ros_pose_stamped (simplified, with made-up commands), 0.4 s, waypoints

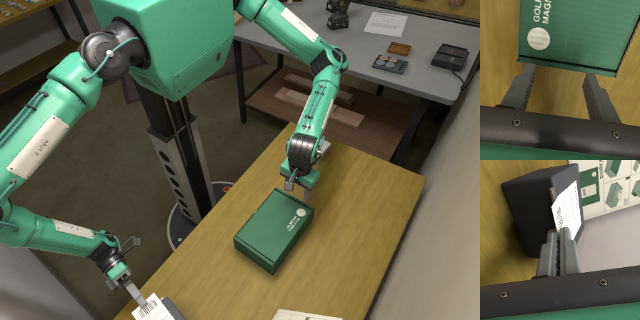R 325 -554 944, 93 -13 -35, 35 -5 94, 2. L 504 -23 1007, 0 0 -100, -100 1 0, 55. Base. Camera 758 -548 1843, -45 48 -76, 79 61 -8
right_pose: {position: {x: 0.3252, y: -0.5538, z: 0.9438}, orientation: {x: 0.620, y: 0.540, z: 0.372, w: 0.430}}
right_gripper: {position: 0.0020}
left_pose: {position: {x: 0.5035, y: -0.0225, z: 1.0070}, orientation: {x: 0.704, y: -0.710, z: 0.000, w: 0.003}}
left_gripper: {position: 0.0553}
base: {forward: 0.0000, left: 0.0000, turn_left: 0.000}

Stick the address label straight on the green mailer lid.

right_pose: {position: {x: 0.3255, y: -0.5546, z: 0.9475}, orientation: {x: 0.622, y: 0.542, z: 0.370, w: 0.427}}
right_gripper: {position: 0.0000}
left_pose: {position: {x: 0.5036, y: -0.0229, z: 1.0068}, orientation: {x: 0.704, y: -0.710, z: 0.000, w: 0.003}}
